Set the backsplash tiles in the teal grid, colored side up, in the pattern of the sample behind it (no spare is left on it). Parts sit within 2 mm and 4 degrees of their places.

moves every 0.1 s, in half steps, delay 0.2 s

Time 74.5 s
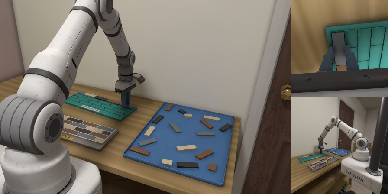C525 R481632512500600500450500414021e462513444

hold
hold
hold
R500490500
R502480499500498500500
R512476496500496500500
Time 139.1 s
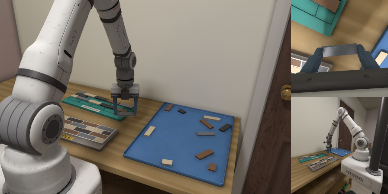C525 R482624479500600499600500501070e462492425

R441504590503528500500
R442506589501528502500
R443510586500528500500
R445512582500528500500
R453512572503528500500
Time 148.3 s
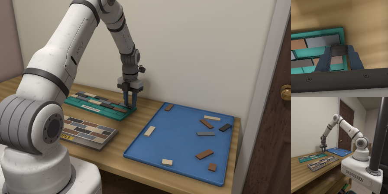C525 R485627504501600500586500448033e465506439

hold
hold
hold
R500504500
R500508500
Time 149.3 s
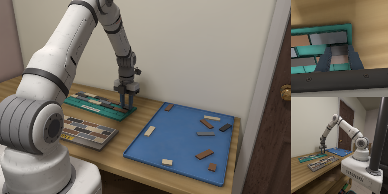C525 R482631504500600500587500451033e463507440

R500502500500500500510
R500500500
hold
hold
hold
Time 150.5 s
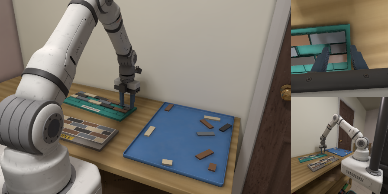C525 R484628504500600500587500451043e463507439

R585490517
R599494519500498500500
R609498519500498500500
R609500519500498500500
R606504519500498500500
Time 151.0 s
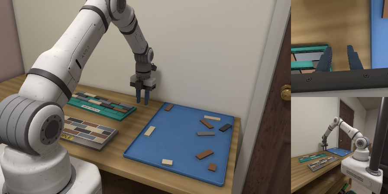C525 R504626509500600500588500452031e472511440

R601506520
R589506516502498499500
R572504513
R549504507500498497500
R529502507499498498500
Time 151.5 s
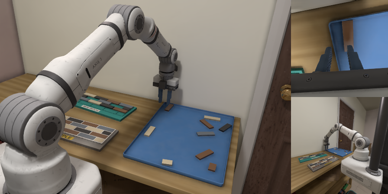C525 R529627514499600500589501453031e486525442

R514500502
R506500501
hold
hold
hold
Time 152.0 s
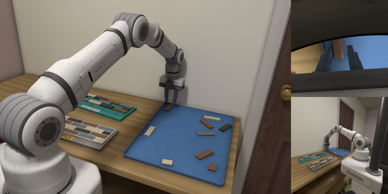C525 R535627515500600500589500454031e490531443

R499498498
R497502500
R497510500
R496516501
R496520501
R497520500
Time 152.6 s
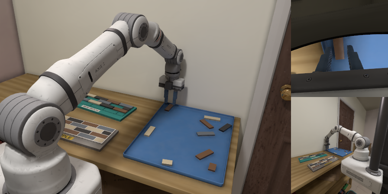C525 R534628515500600500589500454031e490531443

R500518500
R500512500
hold
R499502498
hold
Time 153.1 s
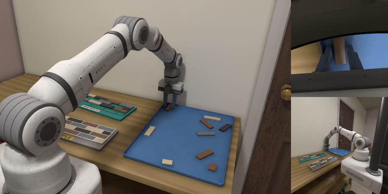C525 R534633515500600500589500454031e490534444

R500500500500500500469
hold
hold
hold
hold
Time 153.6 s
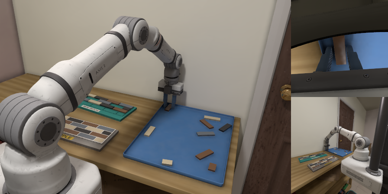C525 R534633515500600500589500454025e490534444

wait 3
R502486499
R499474498
R491468501500492500500
R478470503500480500500
R461472507500470500500
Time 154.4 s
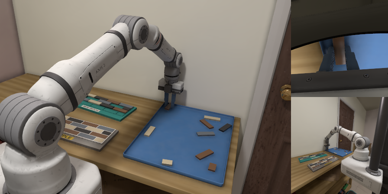C525 R534631515500600500589500454021e490532443

R442476508500466500500
R424480514500462500500
R413486515500462500500
R407492516498462501500
R404496516498462501500
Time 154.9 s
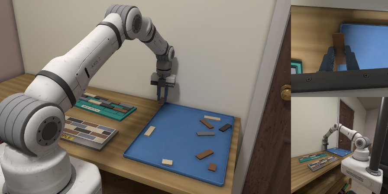C525 R522624517500600500598500478021e483524443

R404498516500460500500
R403498514500460500500
R403498514500462500500
R402500517501462502500
R402500517501462502500
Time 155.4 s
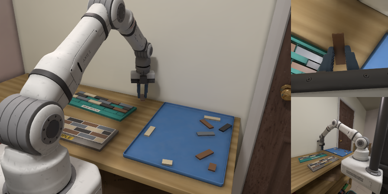C525 R498623520500600500599500513021e470518445

R403500514498462501500
R404498516500462500500
R404500516500462500500
R404504516500462500500
R404506516500462500500
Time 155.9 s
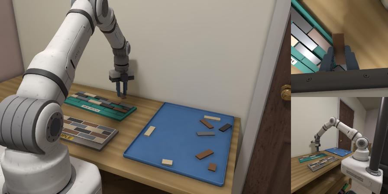C525 R473624524500600500589500545021e457515447

R407510516500462500500
R411510516501460502500
R423512512501460502500
R438512509500464500500
R456508506500470500500
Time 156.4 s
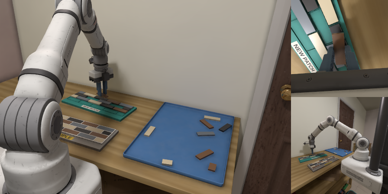C525 R448625528500600500568500573021e445517450

R473504504500478500500
R488502501500488500500
hold
R500500500
hold
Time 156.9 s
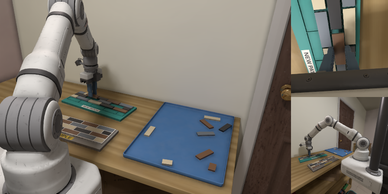C525 R438627529500600500549500587021e439519451

hold
R500502500
R500506500
R499510498
R499512498
R499510498
R500508500
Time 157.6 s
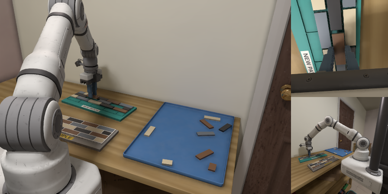C525 R438629529500600500549500587021e439520451

hold
R500502500500500500510
hold
hold
hold
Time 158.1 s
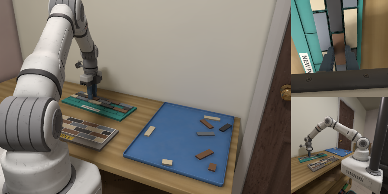C525 R438631529500600500549500587021e439521452

hold
hold
R499488498
R500478497
R507474493
R517480483500498500540
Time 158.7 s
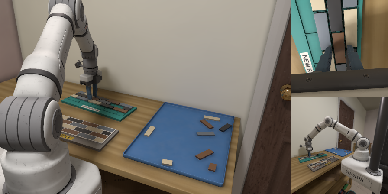C525 R438629529500600500549500587031e439520452

R533484467500498500540
R547484452500498500540
R560486439500498500540
R570488429500496500540
R576494423
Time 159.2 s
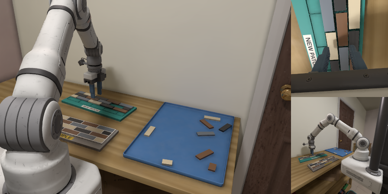C525 R445625522500600500548500588045e442513447

R579496421500498500500
R579498421498498501500
R579498421498496501500
R579500421
R579500421499498498500
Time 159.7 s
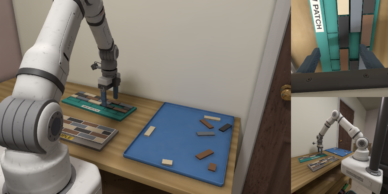C525 R465623502499600500546500589080e453501437

R580500420499498498500
R580500420499496498500
R579504421
R577508422
R577510425500498500500
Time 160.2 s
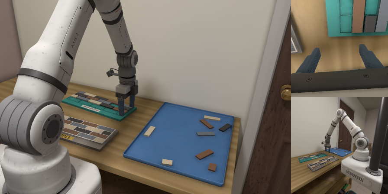C525 R486624482500600500543500590080e464495427

R573510427500496500500
R563510437
R551510447499498498500
R536508465499498498500
R521506478
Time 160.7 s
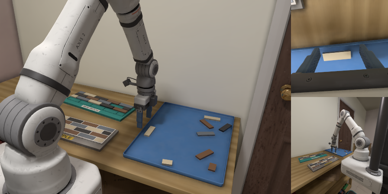C525 R505626464499600500541500591080e475492419

R510504490
hold
hold
hold
hold
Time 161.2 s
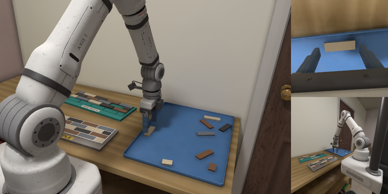C525 R509628460500600500541500591080e478493417

hold
R500506500
R500512500
R502520499
R502520499
R500518500
R500516500
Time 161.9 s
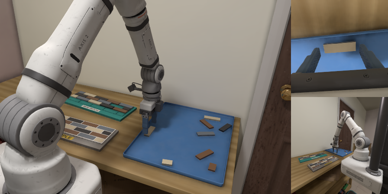C525 R509630460500600500541500591080e479494418

R500510500
hold
hold
R500500500500500500460
R500500500500500500460
R500500500500500500460
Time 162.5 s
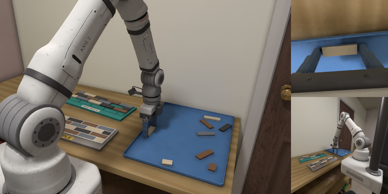C525 R509633460500600500541500591080e480496420

R500500500500500500460
R500500500500500500490
R500500500500500500490
R500500500500500500490
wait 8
R497488500
R498476501
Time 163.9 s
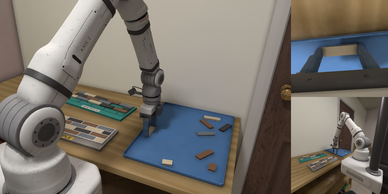C525 R509633460500600500541500591070e481496420

R496472505500508500500
R492478510500518500500
R487480519500530500500
R479480526500536500500
R474484535500538500500
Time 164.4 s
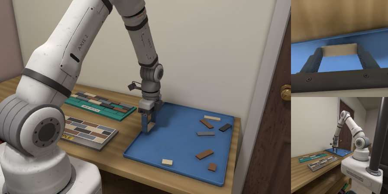C525 R508628462500600500548500588070e478494418

R468490542500538500500
R466494546500538500500
R464496547501538502500
R465498548501538502500
R464500547500538500500
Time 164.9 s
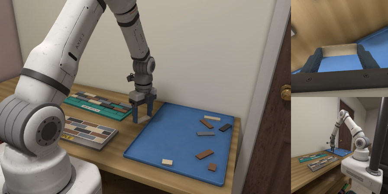C525 R500625472500600500575500566070e473493421

R465500548500538500500
R464498547502538499500
R464498547503538500500
R464500547501538502500
R466500546501538502500
